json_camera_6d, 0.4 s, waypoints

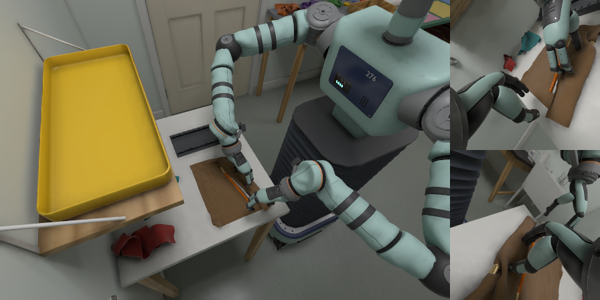R 59 92 785, -2 59 80, 57 67 -48, 49, tips 12 9 105, 18 70 106, 3 71 105. L 109 167 685, -8 60 80, 98 -8 16, 40, tips 13 -14 104, 18 -66 105, 4 -66 105. Base. Camera 709, 3 -59 -80
{"right": {"position": [0.059, 0.092, 0.785], "rotation": [0.819, -0.451, 0.355, 0.573, 0.667, -0.475], "gripper": 0.049, "thumb": [0.012, 0.009, 0.105], "index": [0.018, 0.070, 0.106], "middle": [0.003, 0.071, 0.105]}, "left": {"position": [0.109, 0.167, 0.685], "rotation": [-0.157, -0.796, 0.585, 0.985, -0.081, 0.155], "gripper": 0.040, "thumb": [0.013, -0.014, 0.104], "index": [0.018, -0.066, 0.105], "middle": [0.004, -0.066, 0.105]}, "base": [0.000, 0.000, 0.000]}

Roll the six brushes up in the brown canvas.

{"right": {"position": [0.059, 0.094, 0.788], "rotation": [0.819, -0.450, 0.356, 0.573, 0.668, -0.475], "gripper": 0.049, "thumb": [0.012, 0.008, 0.105], "index": [0.018, 0.070, 0.106], "middle": [0.003, 0.071, 0.105]}, "left": {"position": [0.109, 0.167, 0.686], "rotation": [-0.157, -0.796, 0.585, 0.985, -0.081, 0.155], "gripper": 0.040, "thumb": [0.013, -0.013, 0.104], "index": [0.018, -0.066, 0.105], "middle": [0.004, -0.066, 0.105]}, "base": [0.000, 0.000, 0.000]}
